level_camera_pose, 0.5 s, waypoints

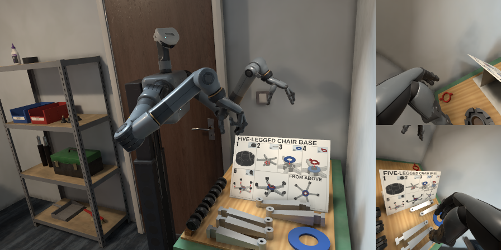R 128 317 966, -13 99 -2, 99 13 7, 37, tips 17 20 124, 26 73 125, 6 73 125, -13 40 67. L 441 318 1351, 1 100 -2, -96 1 28, 96, tips 17 13 122, 29 -106 123, 6 -107 125, -18 -107 121. Base. Camera 1545, -3 28 96, 99 10 0
R532579492487599498599513507037t500500500i500500500m500500500r500500500 L610579588501600498404501528096t500500500i500500500m500500500r500500500 B500500500

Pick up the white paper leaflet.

R568591524483598486578522559037 L610580588
